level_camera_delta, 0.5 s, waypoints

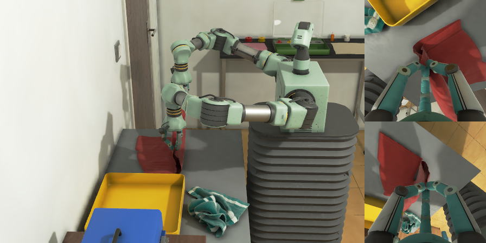R -24 881 1976, -1 100 0, 100 1 -8, 2, tips 0 -6 146, 8 6 146, -9 7 146. L -53 966 1697, 0 100 0, -100 0 4, 0, tips 0 10 147, 3 -4 147, -7 -4 146. Base. Camera 1891, -1 45 89, 100 2 0

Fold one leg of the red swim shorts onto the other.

R503498500500500499534t500527480i467480470m533480469 L502499500500500499540t500471480i466522466m533519469 B500500500
